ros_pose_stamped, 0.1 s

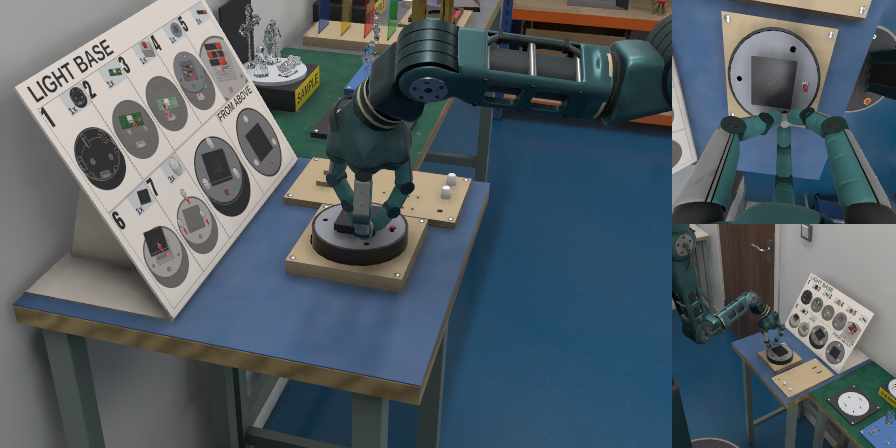R 440 -77 894, 1 -12 -99, -76 64 -8, 10, tips 0 -12 152, 12 7 153, -12 7 152. Base. Camera 485 824 1424, -1 -86 -51, -100 1 0
pose: {position: {x: 0.4398, y: -0.0773, z: 0.8940}, orientation: {x: 0.418, y: -0.907, z: 0.055, w: 0.021}}
gripper: {position: 0.0103}
thumb: {thumb_x: 0.0000, thumb_y: -0.0122, thumb_z: 0.1522}
index: {index_x: 0.0120, index_y: 0.0070, index_z: 0.1526}
middle: {middle_x: -0.0124, middle_y: 0.0072, middle_z: 0.1520}
base: {forward: 0.0000, left: 0.0000, turn_left: 0.000}

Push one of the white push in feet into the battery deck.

pose: {position: {x: 0.4405, y: -0.0763, z: 0.8909}, orientation: {x: 0.418, y: -0.907, z: 0.049, w: 0.022}}
gripper: {position: 0.0000}
thumb: {thumb_x: 0.0000, thumb_y: -0.0091, thumb_z: 0.1507}
index: {index_x: 0.0076, index_y: 0.0043, index_z: 0.1503}
middle: {middle_x: -0.0088, middle_y: 0.0044, middle_z: 0.1500}
base: {forward: 0.0001, left: 0.0000, turn_left: 0.000}
